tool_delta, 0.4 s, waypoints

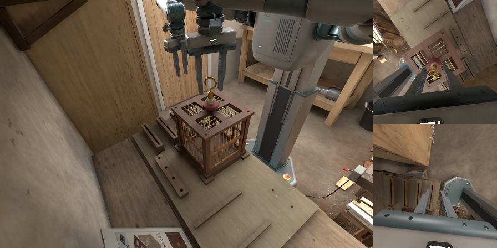R -57 376 836, 0 100 0, 84 0 55, 32. L 52 287 504, 0 100 0, -99 0 -17, 54. Base. Camera 623, -6 65 76, 100 9 0

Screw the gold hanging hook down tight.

R500500500500500500500 L500500500500500387500 B499500500
